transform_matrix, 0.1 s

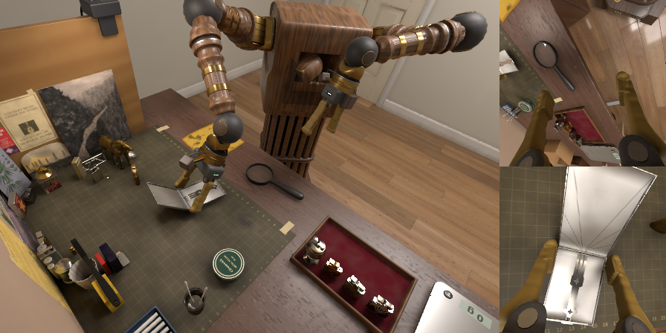R 589 -397 30, 28 -45 -84, -85 -53 0, 75. L 437 -46 152, 15 -23 -96, -50 82 -28, 96. Camera 1036 -308 593, -70 9 -71, 4 99 9
right matrix: 0.449 -0.847 0.283 0.589 -0.715 -0.531 -0.455 -0.397 0.536 0.002 -0.844 0.030; gripper: 0.075
left matrix: -0.852 -0.502 0.149 0.437 -0.524 0.819 -0.235 -0.046 -0.004 -0.278 -0.961 0.152; gripper: 0.096

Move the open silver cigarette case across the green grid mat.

right matrix: 0.448 -0.848 0.282 0.584 -0.716 -0.529 -0.455 -0.389 0.535 0.001 -0.845 0.018; gripper: 0.071
left matrix: -0.737 -0.647 0.198 0.441 -0.672 0.666 -0.325 -0.056 0.079 -0.372 -0.925 0.148
